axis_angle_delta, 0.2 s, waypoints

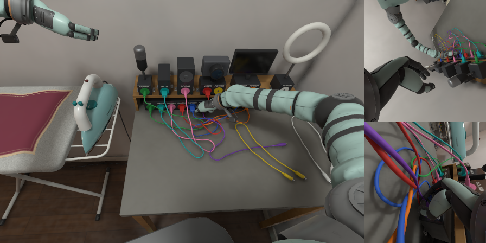R 571 -298 15, 40 -13 -91, 31 95 0, 0, tips 15 31 90, 16 45 92, 5 38 53. L 635 47 381, 53 -66 -53, 78 63 0, 20, tips 13 -23 105, 18 -55 105, 4 -56 105. Base. Head -19 46. Camera 118 -26 607, 57 -22 -79, -32 -95 3

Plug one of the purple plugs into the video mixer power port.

right position: 0.9 -0.3 -0.1; rotation: 0.50 -0.23 -0.84 0.2; thumb: 0.0 0.6 -0.2; index: 0.0 -0.6 -0.3; middle: 0.0 0.0 0.1
left position: 0.1 -0.1 -0.1; rotation: 0.44 0.89 0.05 0.1; gripper: 2.0; thumb: 0.0 0.0 0.0; index: 0.0 0.0 0.0
base: 0.0 0.0 0.0
